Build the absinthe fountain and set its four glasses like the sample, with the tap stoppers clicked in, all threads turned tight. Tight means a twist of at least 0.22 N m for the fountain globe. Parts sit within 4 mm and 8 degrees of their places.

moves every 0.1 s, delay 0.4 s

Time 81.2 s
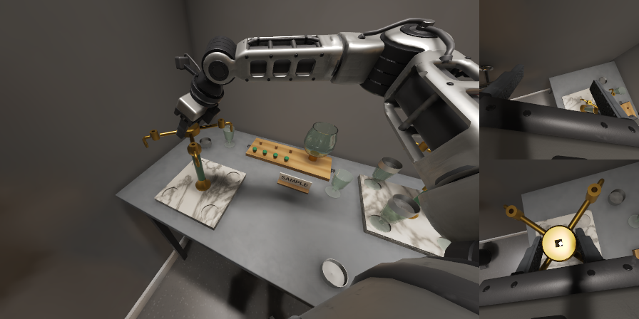C543 R466567345448582526545500589053e566520320 L409497311458571557580500560110e395485224 E480543

hold
hold
R500500499500500500514
hold
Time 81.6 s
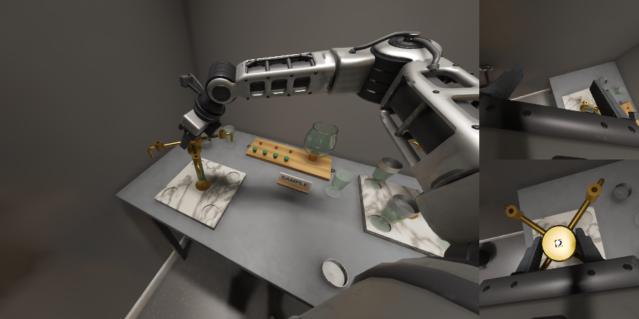C543 R466576345448582526545500589053e566523320 L409497311458571557580500560110e395485224 E480543

hold
hold
R505493498
R514479494
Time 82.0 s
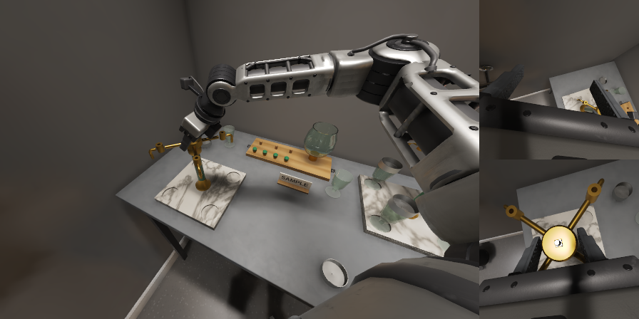C543 R466577345448582526545500589067e565523321 L409497311458571557580500560110e395485224 E480543

R521471499500501500500
R524473511500502500500
R525481526500504500500e520493493
R527490538500505501500
